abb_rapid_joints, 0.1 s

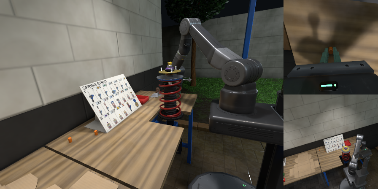R joints 41 61 78 0 41 -51, 434 -408 23, -1 0 -100, -18 98 0, 15. Torso joints 518. Base. Camera 165 751 418, 47 -83 -30, -88 -47 -8
MoveAbsJ [40.6,60.7,78.4,-0.3,41.2,-50.8], vmax, fine, tool0;
g_MoveTo 14.8;
Set_torso [517.8];
Set_base [0.0,0.0,0.0];

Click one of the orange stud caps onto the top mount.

MoveAbsJ [40.2,57.5,79.9,-0.5,42.6,-51.0], vmax, fine, tool0;
g_MoveTo 0.0;
Set_base [-0.2,0.0,0.0];
